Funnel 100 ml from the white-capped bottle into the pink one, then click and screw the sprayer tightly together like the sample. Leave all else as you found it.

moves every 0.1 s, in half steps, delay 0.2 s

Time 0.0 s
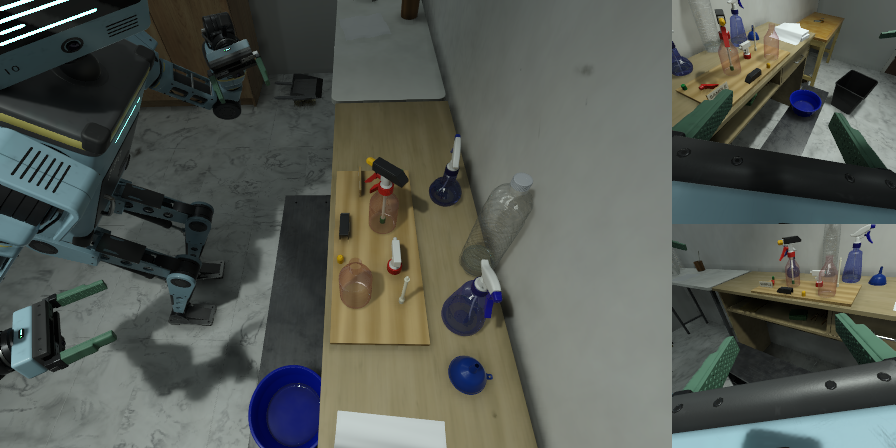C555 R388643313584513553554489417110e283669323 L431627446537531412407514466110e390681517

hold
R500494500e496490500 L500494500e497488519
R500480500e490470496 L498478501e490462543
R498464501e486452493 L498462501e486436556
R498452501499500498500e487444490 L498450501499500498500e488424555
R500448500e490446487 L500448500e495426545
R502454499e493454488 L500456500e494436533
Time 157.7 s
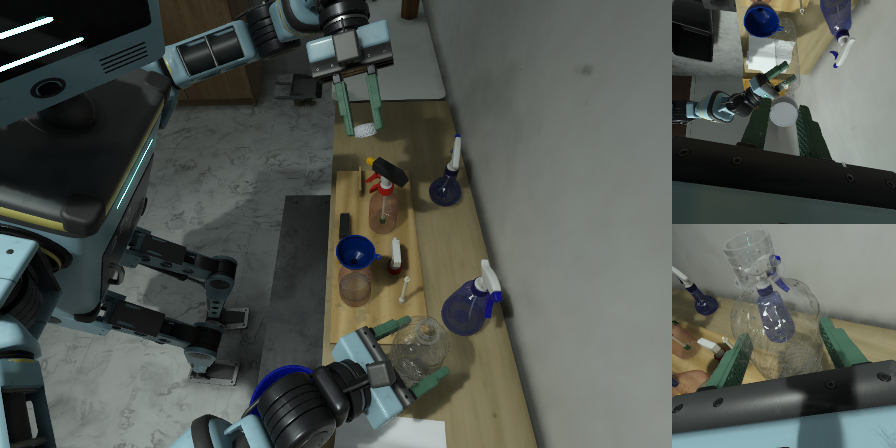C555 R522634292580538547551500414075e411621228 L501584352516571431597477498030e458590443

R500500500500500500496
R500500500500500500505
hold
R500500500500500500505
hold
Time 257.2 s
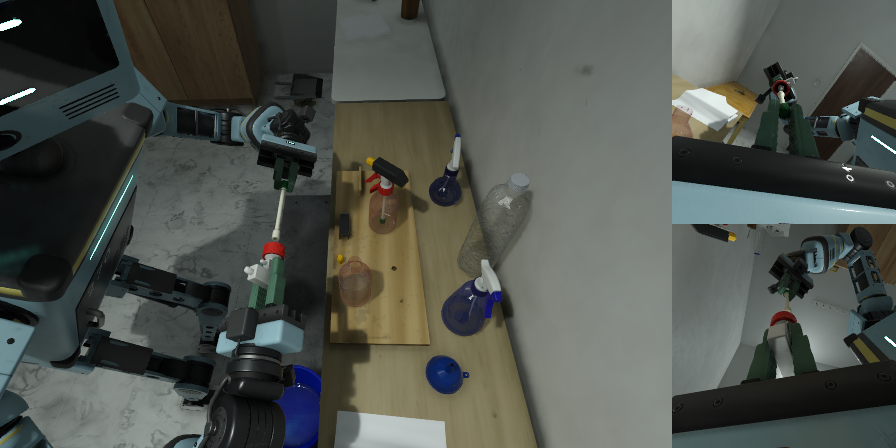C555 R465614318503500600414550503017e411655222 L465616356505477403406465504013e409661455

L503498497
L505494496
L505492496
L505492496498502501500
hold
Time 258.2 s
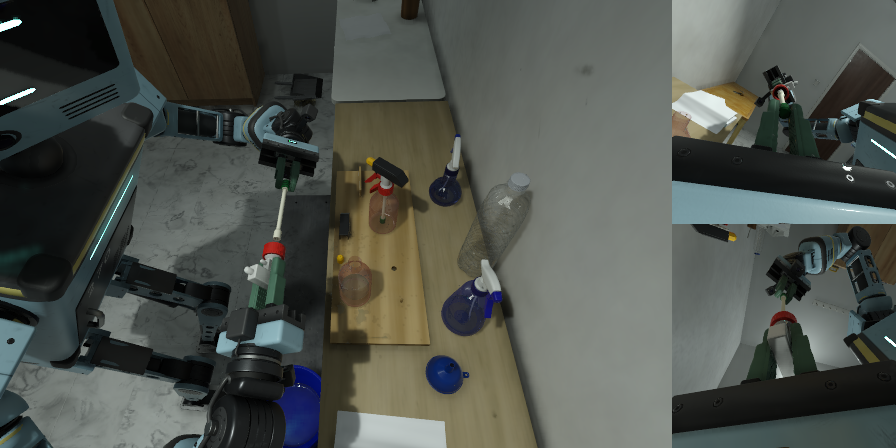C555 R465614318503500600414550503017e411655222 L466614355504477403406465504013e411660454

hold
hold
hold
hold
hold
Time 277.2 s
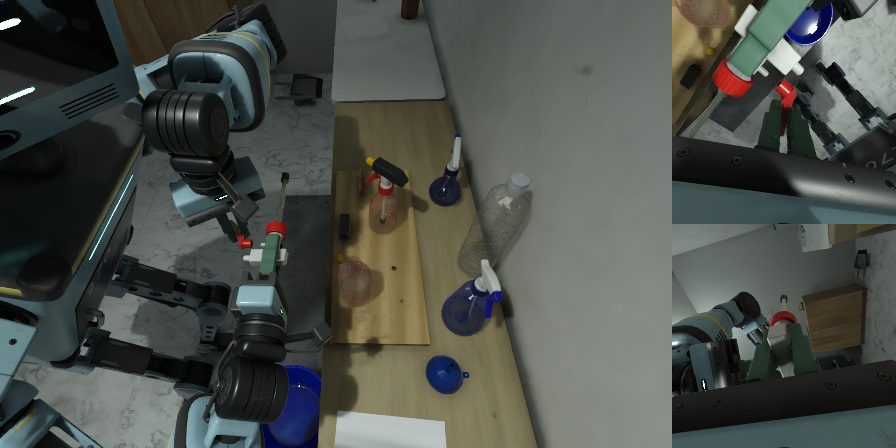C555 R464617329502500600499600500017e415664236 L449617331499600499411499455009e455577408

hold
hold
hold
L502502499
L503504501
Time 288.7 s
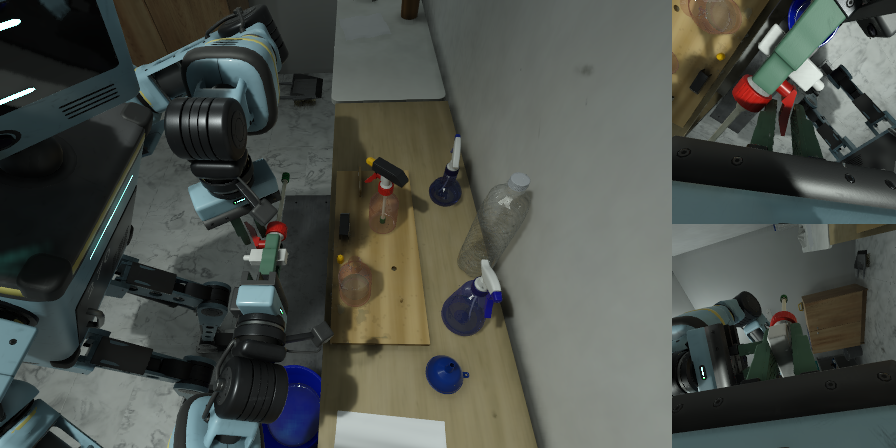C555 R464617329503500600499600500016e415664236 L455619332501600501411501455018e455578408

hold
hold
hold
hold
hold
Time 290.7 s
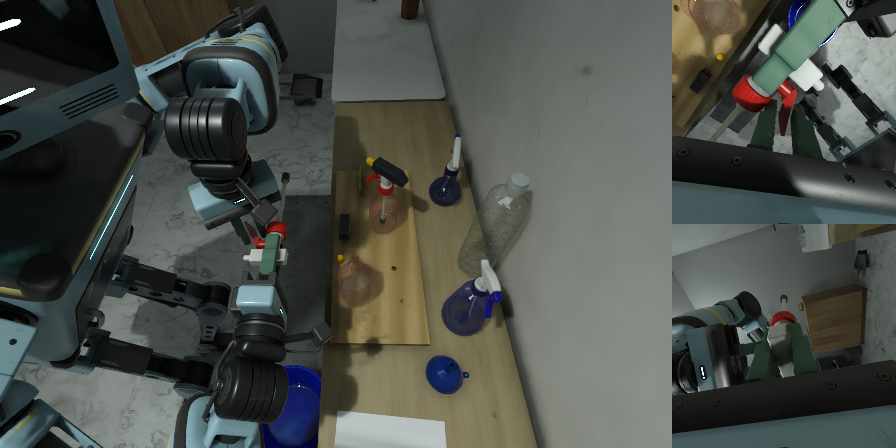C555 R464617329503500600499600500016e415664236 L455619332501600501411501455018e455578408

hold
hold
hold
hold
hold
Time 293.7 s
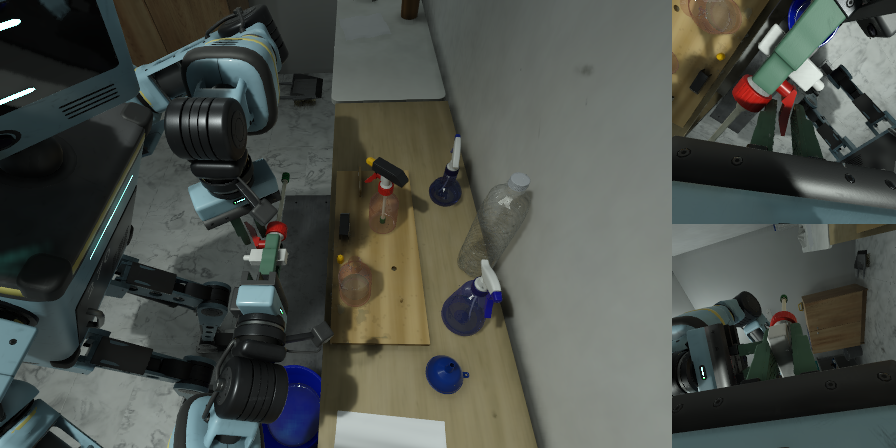C555 R464617329503500600499600500016e415664236 L455619332501600501411501455018e455578408

hold
hold
hold
hold
hold
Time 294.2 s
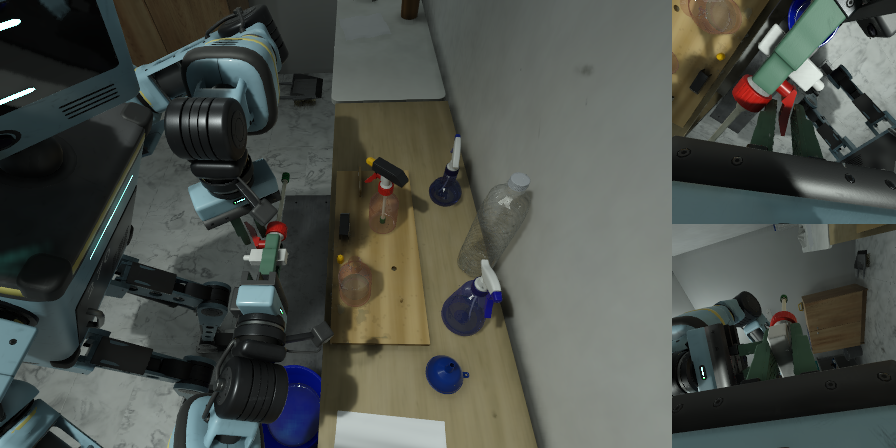C555 R464617329503500600499600500016e415664236 L455619332501600501411501455018e455578408

R499500498498500505500 L499490498
R498500496497502514500 L499476498
R500500494494502526500 L500454500
R501500491490504539500 L507438506500496500515
R501500487485506554500 L530436520500488500500
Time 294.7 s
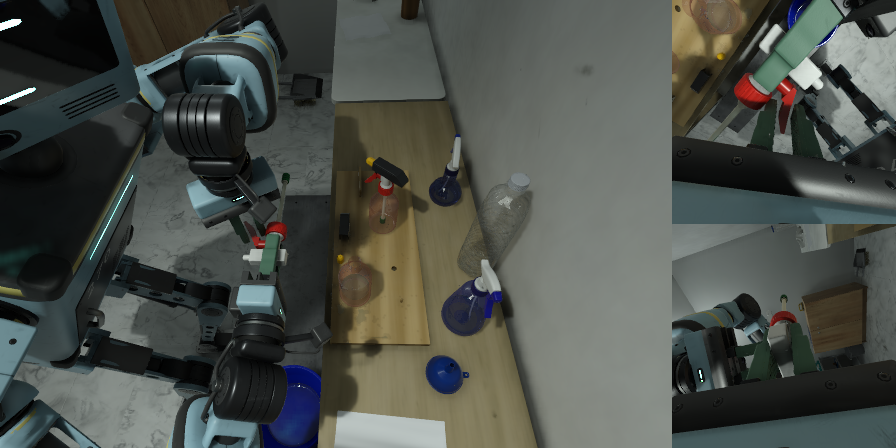C555 R464616329503501600495600499016e415664235 L455617332500600501411501455018e455577408

R500500485484506565500 L556442535500480500500
R499500483482508572500 L574460549498472501500e484474530
R499500483483510574500 L586482555498470501500e484476535
R499500483482514572500 L580508553500472500500e493496531
R501500480481518575500 L570534544500474500500
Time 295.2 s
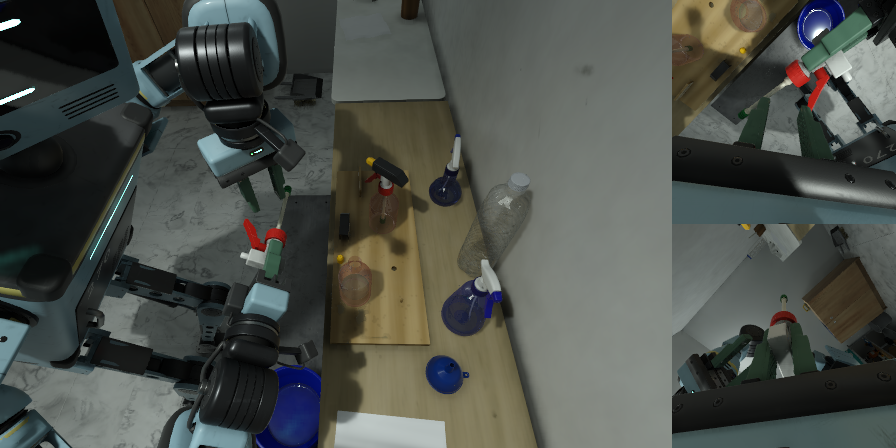C555 R464617325504516599445583489016e418654226 L466602338500600500418500443033e451570411

R501500480481520575500e512456476 L550568531500482500500
R499500481482522572500 L532592519500488500500
R498500484483520563500 L521606513502492499500
R498500486485518554500 L515608511502494499500
R500500489490514539500 L515612509500496500500
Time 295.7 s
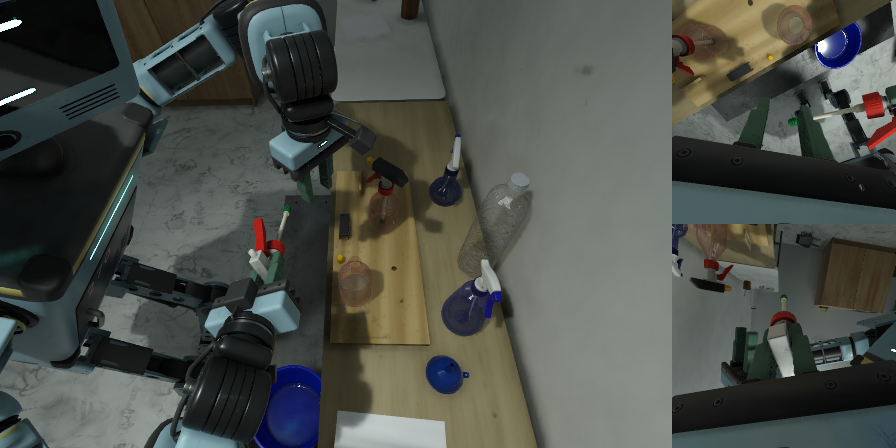C555 R464617320504534594404528493016e421641219 L482614349499600500431499428033e452575419

R500500494493508525500 L515612509500496500500
R501498497498504512500 L515612509500494500500
R500500500 L515608509500494500500
L515600509
L512582508499496498500
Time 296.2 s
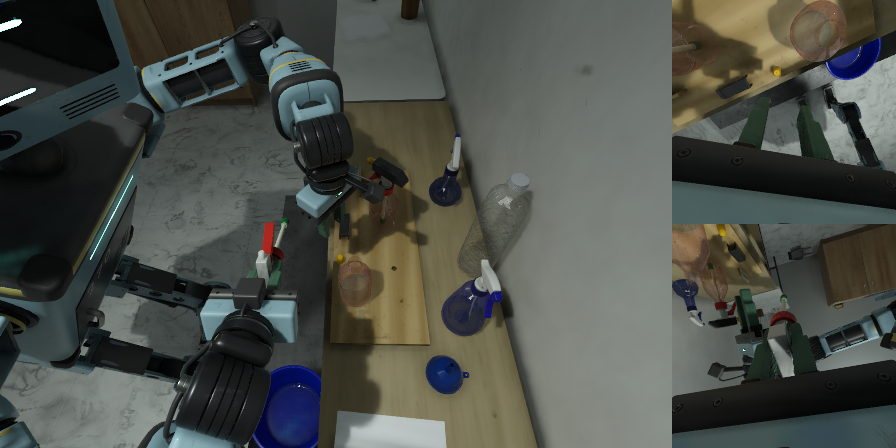C555 R464617318501543590400497503016e423635217 L486644351499600501435500424033e456590422

L507556506
L503534503500498500500
L503516501
hold
hold
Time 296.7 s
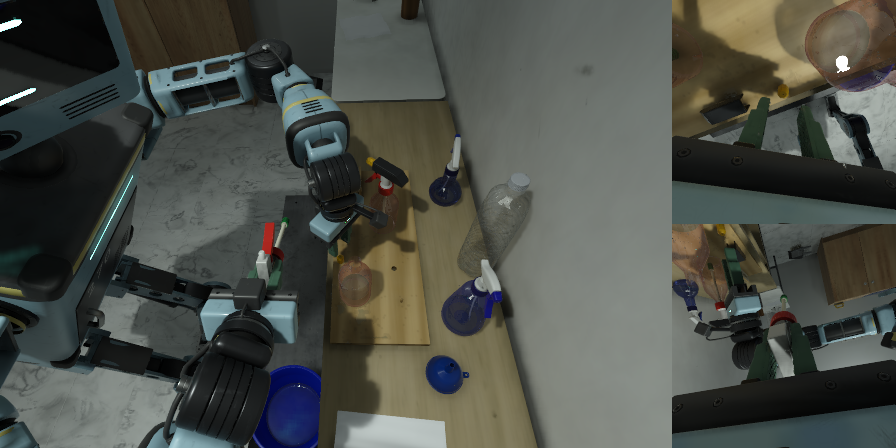C555 R464617318502543590400497503016e423635217 L488663353499600500437500422033e457601423

hold
hold
hold
L500510500
L500522500
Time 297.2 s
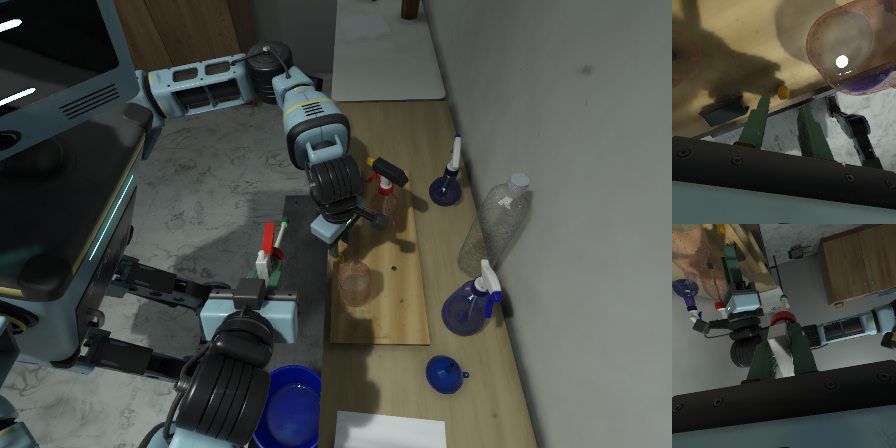C555 R464617318502543591400497503016e423635217 L489664353499600501437500422033e457601423

L499538503
L499546503499498498500
L498544501
L500534500
L500522500
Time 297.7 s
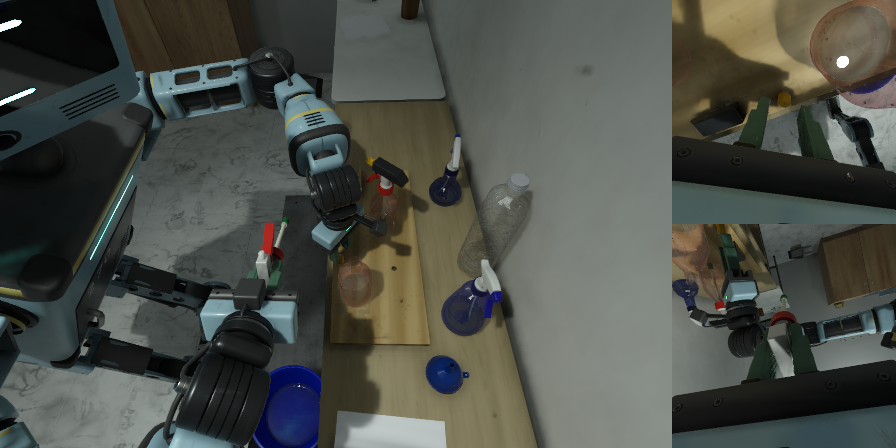C555 R464617318502543591400497503016e423635217 L488671353499600500438500422033e457605423

L500514500
hold
hold
L500500500500500500467
hold
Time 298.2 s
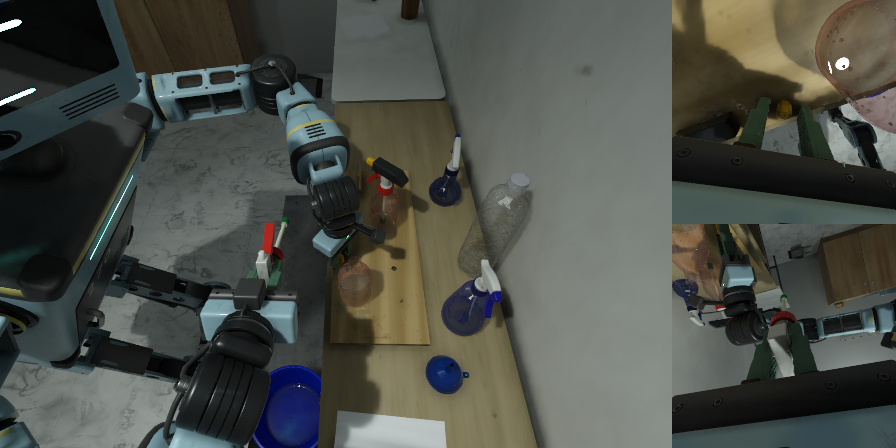C555 R464617318502543591400497503016e423635217 L488677353500600500438500422033e457608423

hold
hold
hold
hold
hold
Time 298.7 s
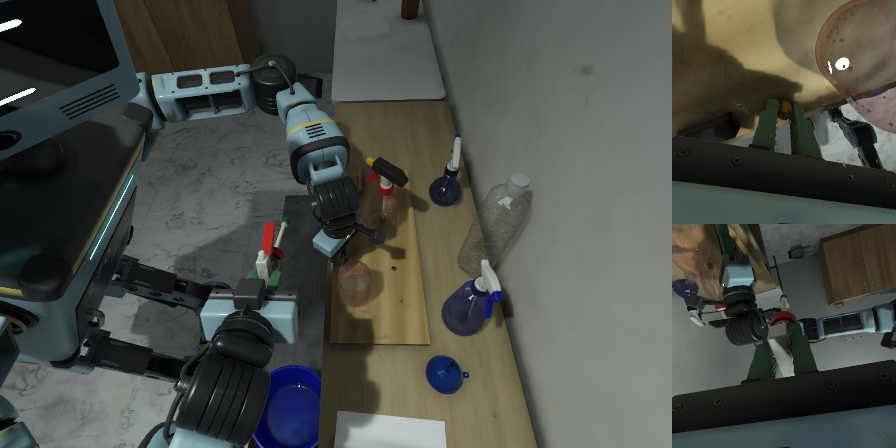C555 R464617318502543591400497503016e423635217 L488677353500600500438500422016e457608423

hold
hold
L500484500
L500466500
L499438498498500501500
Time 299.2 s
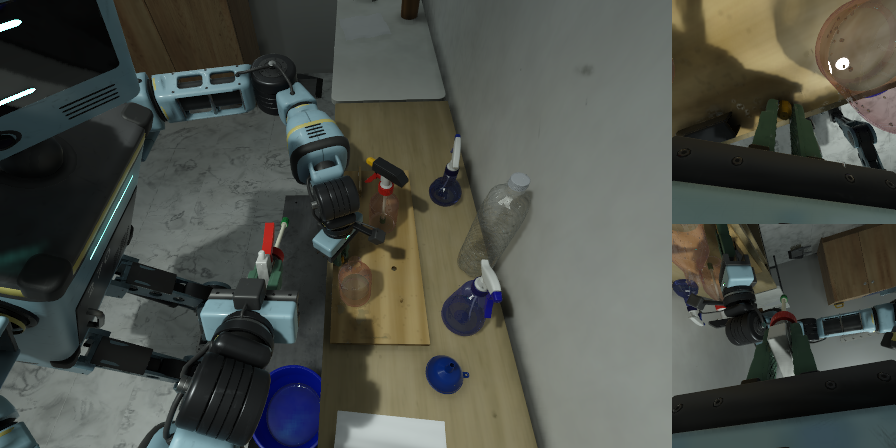C555 R464617318502543591400497503016e423635217 L488677353500600500438500422016e457608423

L497420497
L496402495497500499500
L494396492496500500500e495446504
L492392490e495442498
L491392489496500502500e493446494
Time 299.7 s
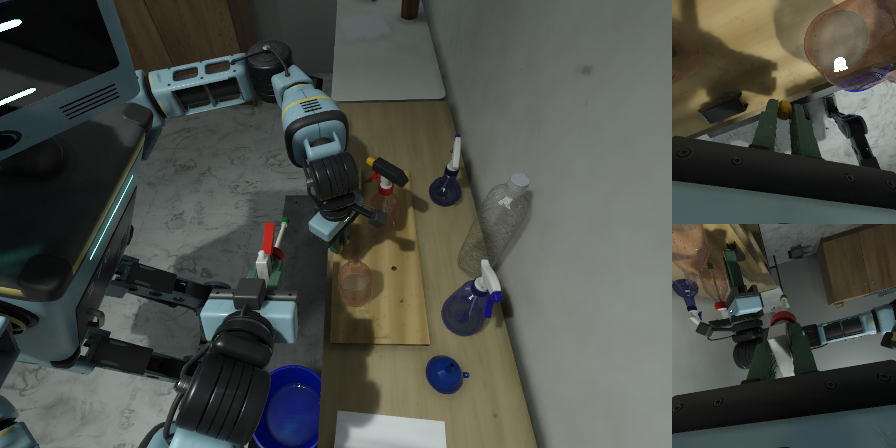C555 R464617318502542591400497503016e423635217 L488660353500600499438499422016e457600424

L493390488496500500500
L491396489496500502500
L491390489496500500500
L491394489496502500500
L493394488496500502500
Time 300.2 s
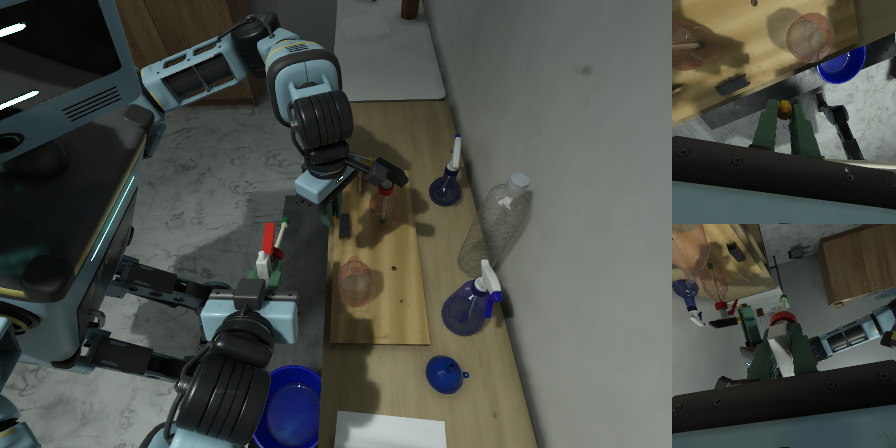C555 R464617318502542591400497503016e423636217 L486630350500600495438496422016e455585423

L493392488496500502500
L491392489496500500500
L488398488494500500500
L480414473489500500500e485456478
L470432458485500500500
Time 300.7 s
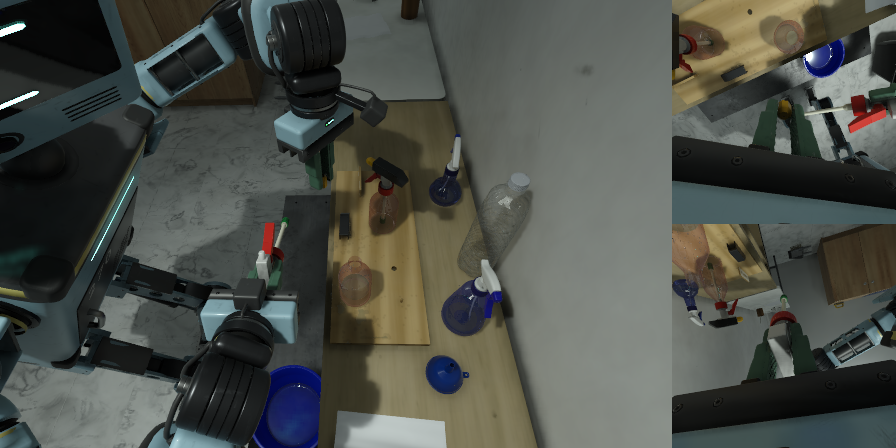C555 R464617318502542591400497503016e423636217 L483601347499600491438493422016e451573417

L454460437477500501500
L444488422470500501500
L440514417468500500500
L444534423470500501500
L459546437479500502500
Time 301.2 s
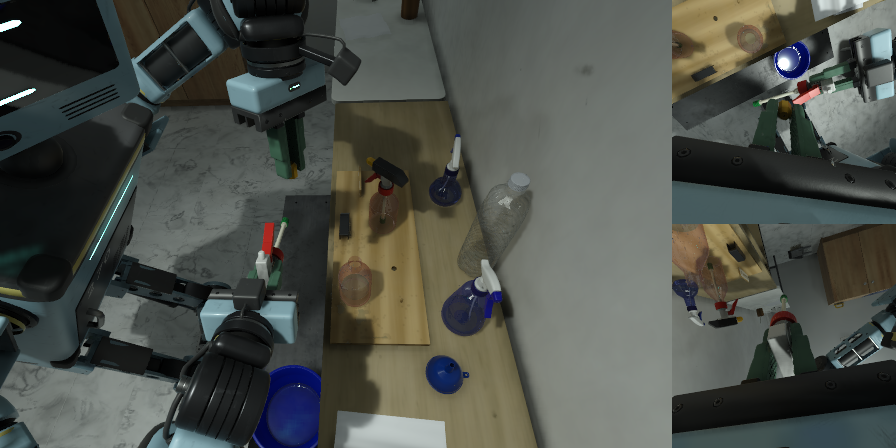C555 R464617318502542591400497503016e423635217 L473587333499597474438479425016e449566414

L474550452486500502500
L488542470
L496528486
L500514494
hold
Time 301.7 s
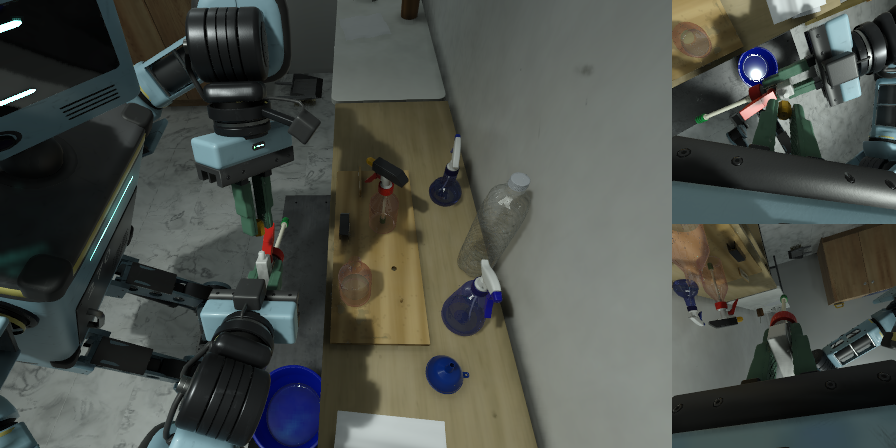C555 R464617318502543591400497503016e423635217 L463597319498591458438466429016e453574414

hold
hold
hold
hold
hold
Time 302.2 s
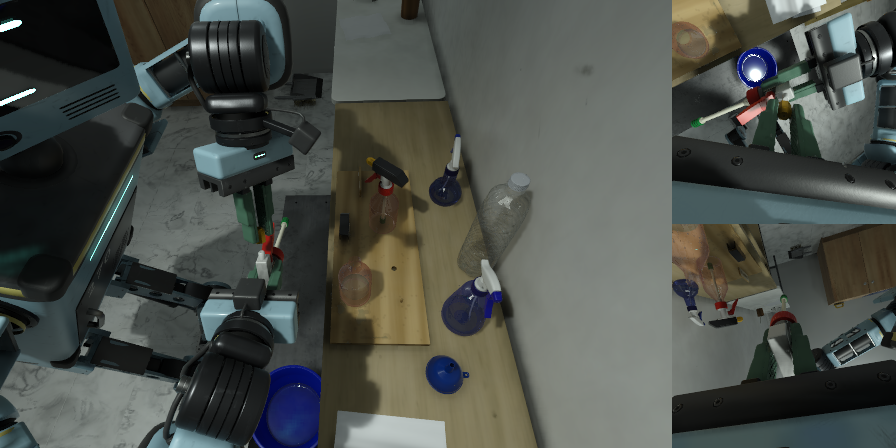C555 R464617318502543591400497503016e423635217 L463599318498591458438466429016e453575413

hold
hold
hold
hold
hold
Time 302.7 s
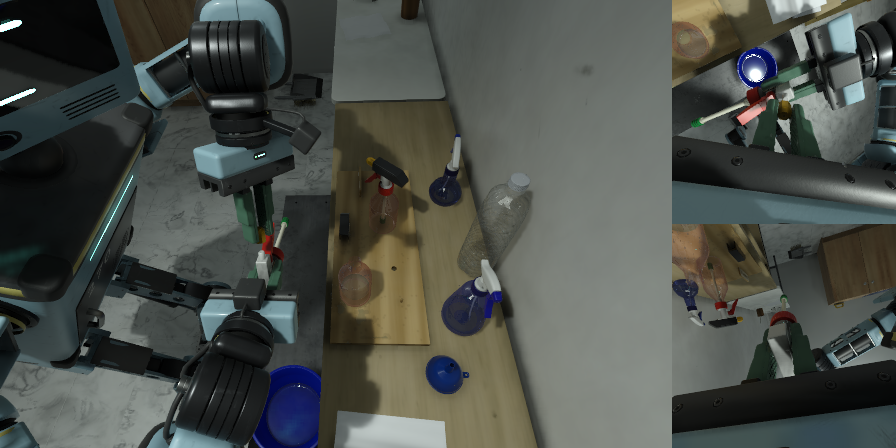C555 R464617318502543591400497503016e423635217 L463599318498591458438466429016e453575413

L501504497
L502510495
L503512492
L501510493
L500506496502502499500
